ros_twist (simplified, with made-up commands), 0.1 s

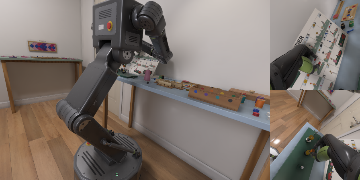R 280 209 898, 0 -1 -100, 1 100 -1, 2, tips 16 35 124, 16 60 125, 7 45 63, -10 43 56, -22 42 51. L 484 263 995, 1 0 -100, -77 64 -1, 13, tips 15 -27 124, 15 -67 125, 6 -44 74, -10 -41 66, -21 -40 60. Base. Camera -481 -637 1005, 71 64 -28, 69 -72 9

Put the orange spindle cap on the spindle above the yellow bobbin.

right_twist: {linear: {x: 0.002, y: 0.008, z: -0.027}, angular: {x: 0.00, y: 0.00, z: 0.00}}
right_gripper: {position: 0.000}
right_thumb: {thumb_x: 0.000, thumb_y: 0.000, thumb_z: 0.000}
right_index: {index_x: 0.000, index_y: 0.000, index_z: 0.000}
right_middle: {middle_x: 0.000, middle_y: 0.000, middle_z: 0.000}
right_ring: {ring_x: 0.000, ring_y: 0.000, ring_z: 0.000}
right_little: {little_x: 0.000, little_y: 0.000, little_z: 0.000}
left_twist: {linear: {x: 0.000, y: 0.000, z: 0.000}, angular: {x: 0.00, y: 0.00, z: 0.00}}
left_gripper: {position: 0.012}
left_thumb: {thumb_x: 0.000, thumb_y: 0.000, thumb_z: 0.000}
left_index: {index_x: 0.000, index_y: 0.000, index_z: 0.000}
left_middle: {middle_x: 0.000, middle_y: 0.000, middle_z: 0.000}
left_ring: {ring_x: 0.000, ring_y: 0.000, ring_z: 0.000}
left_little: {little_x: 0.000, little_y: 0.000, little_z: 0.000}
cmd_vel: {linear: {x: 0.000, y: 0.000}, angular: {z: 0.00}}
